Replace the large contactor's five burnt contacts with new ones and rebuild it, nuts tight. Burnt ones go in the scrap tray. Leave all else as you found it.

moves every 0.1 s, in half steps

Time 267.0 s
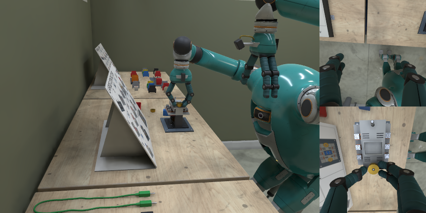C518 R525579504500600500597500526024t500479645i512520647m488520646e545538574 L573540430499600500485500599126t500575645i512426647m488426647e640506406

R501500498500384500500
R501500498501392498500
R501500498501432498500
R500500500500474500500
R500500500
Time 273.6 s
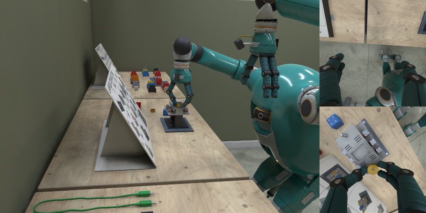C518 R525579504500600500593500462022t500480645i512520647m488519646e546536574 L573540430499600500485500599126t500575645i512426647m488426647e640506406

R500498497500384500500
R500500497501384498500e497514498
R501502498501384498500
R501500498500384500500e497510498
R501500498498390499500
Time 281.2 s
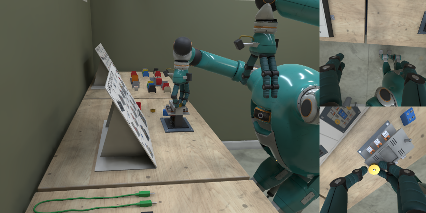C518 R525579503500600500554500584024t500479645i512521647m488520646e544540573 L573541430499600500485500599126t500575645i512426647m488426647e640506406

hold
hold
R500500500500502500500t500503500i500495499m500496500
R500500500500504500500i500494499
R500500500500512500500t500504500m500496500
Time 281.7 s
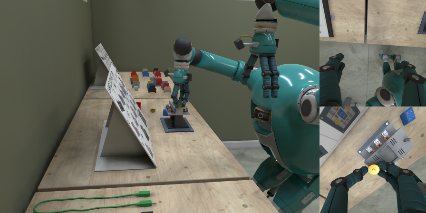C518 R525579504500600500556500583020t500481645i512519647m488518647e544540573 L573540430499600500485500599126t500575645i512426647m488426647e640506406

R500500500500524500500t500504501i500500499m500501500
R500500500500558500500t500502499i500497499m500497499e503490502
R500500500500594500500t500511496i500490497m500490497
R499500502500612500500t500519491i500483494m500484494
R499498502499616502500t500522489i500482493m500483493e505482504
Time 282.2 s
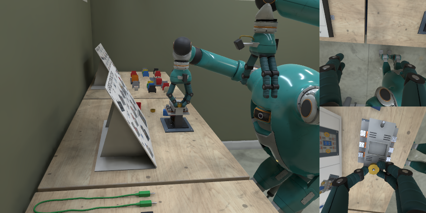C518 R525580504500600500597500525015t500483645i512517646m488515646e545539574 L573540430499600500485500599126t500575645i512426647m488426647e640506406

R500498503500616503500t500520491i500483494m500486495
R500498503502614501500t500515494i500487496m500490497
R502498501500614500500e505488504
R503498502500616500500
R503498502499616502500e506482505
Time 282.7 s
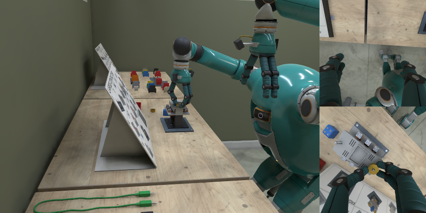C518 R525579504500600500568500427016t500483645i512516646m488515646e546535575 L573541430499600500485500599126t500575645i512426647m488426647e640506406

R504500501500616500500t500518492i500486495m500488496
R504498501500616500500t500520491i500484494m500487495
R504498501502614501500t500522489i500482493m500485494e509478502
R506500499502614501500
R506498499500616500500
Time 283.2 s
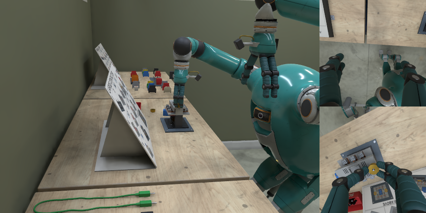C518 R525579505500600500469501405015t500483645i512516646m488515646e548530575 L573540430499600500485500599126t500575645i512426647m488426647e640506406

R504498498500616500500e509482502
R505498496500614500500
R504498495500614503500
R504498495502616501500e511478496
R504498495500616500500
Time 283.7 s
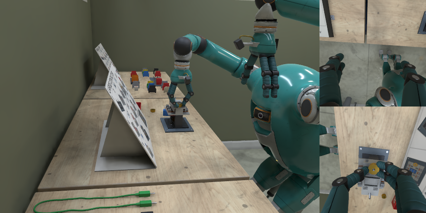C518 R526579504500600500402500482015t500483645i512516646m488515646e550525575 L573540430499600500485500599126t500575645i512426647m488426647e640506406

R502498494499616502500e514474495
R501498496499616502500
R500498497500616500500
R500500500500616500500i500485493m500481492e513478492
R502500501502612501500
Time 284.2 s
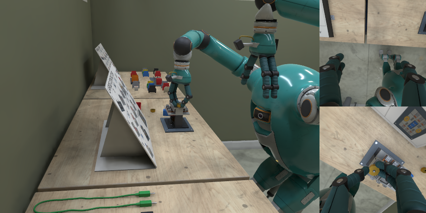C518 R525579503499600499436500577014t500484644i512513646m488519647e553520573 L573541430499600500485500599126t500575645i512426647m488426647e640506406

R503500502503596500500
R506500502501578498500i500489496m500478491
R506500502500562500500e510484497
R508500503500550500500t500520491i500493497m500476490
R510500503501530498500
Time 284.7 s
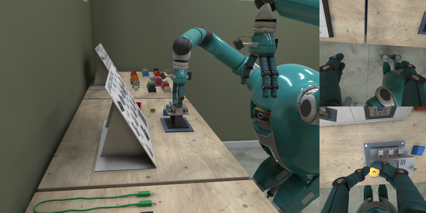C518 R524579503499600500492500600011t500485644i512507644m488520647e556516572 L573541430499600500485500599126t500575645i512426647m488426647e640506406

Ri500497499
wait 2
Rt500515493i500499499m500481493
R513498502498498499500t500505498i500500499m500493498
Rt500499500i500501500m500501500
R513494502501498498500t500498500i500502500m500502500
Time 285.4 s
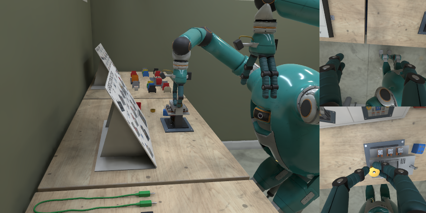C518 R524579503499600499493501600013t500484644i512507644m488521647e556516572 L572541430499600500485500599126t500575645i512426647m488426647e640506406

R511472506501484498500t500497500i500504500m500503500
R505450514501462498500t500496500i500505500m500504500
R486456545500432500500t500493501i500514501e499500534
R462480577500408500500t500495501m500501500e492514560
R450498593500398497500t500496501e488526572
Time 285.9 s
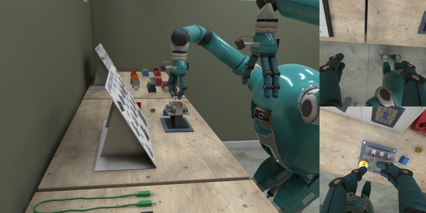C518 R521571512500600499449500586028t500477645i512519646m488525647e556516579 L573541430499600500485500599126t500575645i512426647m488426647e640506406

R449502594500396497500i500505501m500499499e489530567
R452510594500394500500e490534566
R454520593500394500500t500499500e493536562
R455534589500394500500e495538556
R456546585500394500500e496540552
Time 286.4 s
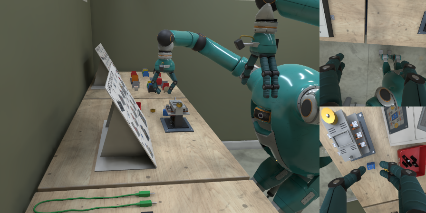C518 R508576538500600499400500506031t500475645i512524647m488524646e554525597 L573541430499600500485500599126t500575645i512426647m488426647e640506406

R459558577500394500500e495544546
R463562572500396500500e496544542
R469564564501404498500e496540532
R474556551500418500500
R484546531500448500500
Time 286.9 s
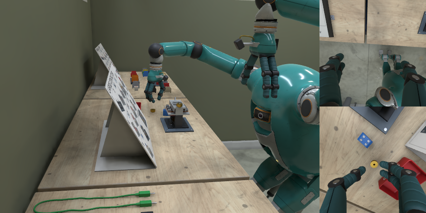C518 R499592556500600500433500426031t500475645i512524647m488524646e553536607 L573541430499600500485500599126t500575645i512426647m488426647e640506406

R495532514500474500500
R499518502
hold
hold
hold
hold
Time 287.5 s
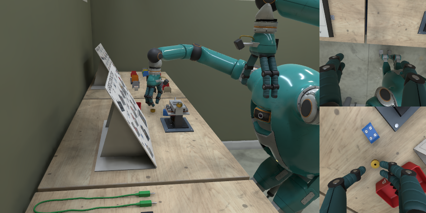C518 R498596558500600500441500419031t500475645i512524647m488524646e553539609 L573541430499600500485500599126t500575645i512426647m488426647e640506406

R497522498
R494542495
R494542498
R496528499
R500516500
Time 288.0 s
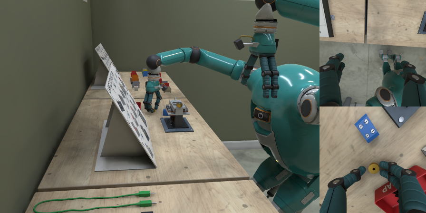C518 R497604557500600500441500419031t500475645i512524647m488524646e551542608 L573541430499600500485500599126t500575645i512426647m488426647e640506406

hold
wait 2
Rt500505500i500495500m500496500
hold
Rt500505500i500495500m500496500
Rt500505500i500495500m500496500
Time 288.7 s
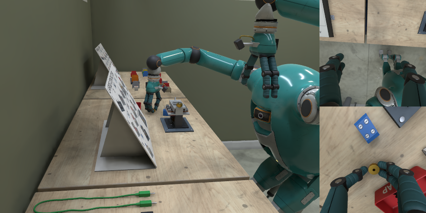C518 R497605557500600500441500419022t500480645i512519647m488520646e551543608 L573541430499600500485500599126t500575645i512426647m488426647e640506406

Rt500505500i500495500m500496500
Rt500505500i500495500m500496500
Rt500501500i500499500m500500501
Rt500506497i500495498m500496498
Rt500512495i500491496m500491497
Rt500517493i500487495m500488495
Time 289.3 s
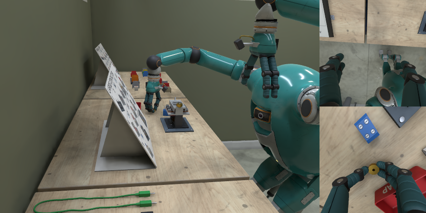C518 R497604557500600500441500419017t500483645i512517647m488518646e551543608 L573541430499600500485500599126t500575645i512426647m488426647e640506406

R500496500
R500488500m500488496
R500476500i500487495
R498468499e502482494
R498472499
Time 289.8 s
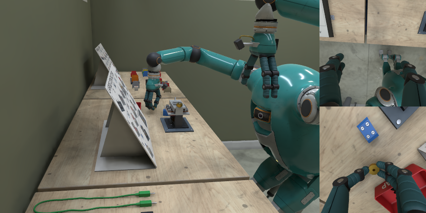C518 R497600557500600500441500419016t500484645i512516646m488517646e552541608 L573540430499600500485500599126t500575645i512426647m488426647e640506406

hold
hold
hold
R511478488500456500500
R524456475500414500500
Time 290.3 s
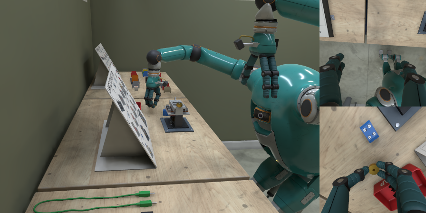C518 R497597556500600500452500412016t500484645i512516646m488517646e552539607 L573541430499600500485500599126t500575645i512426647m488426647e640506406

R526448469500396500500e503482492
R525450471500396497500e503482490
R525450471500394497500e501484488
R525452471498394499500e501484488
R525452471500396500500 L500500500
